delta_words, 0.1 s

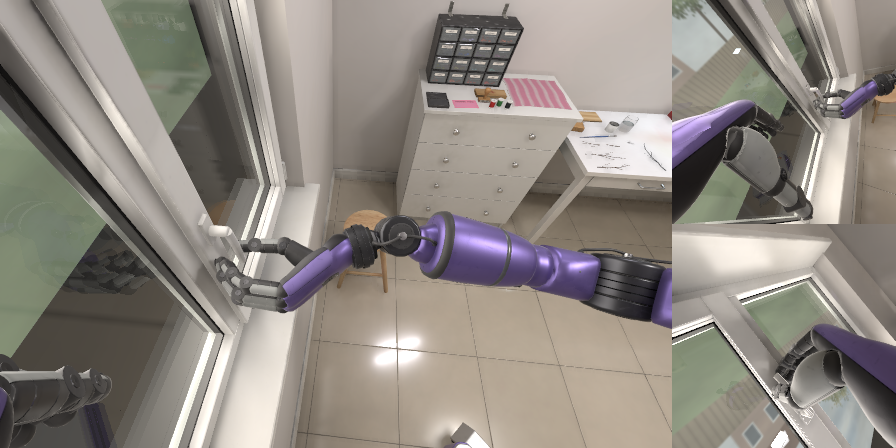R -206 560 347, -94 -8 34, -35 31 -88, 19, tips 26 60 217, 36 105 219, 7 105 219, -22 107 213, -48 110 191. L -169 314 -26, 0 100 -1, 64 0 -77, 168, tips 26 18 216, 37 -182 218, 7 -183 219, -22 -184 213, -49 -181 180. Camera 1850, 0 79 62, 100 0 0

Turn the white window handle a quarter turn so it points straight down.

R left 2 down 1 near 35 tipnear 7 ccw 1 close 13t501534488i500501499m500500500 L near 3 tipaway 0
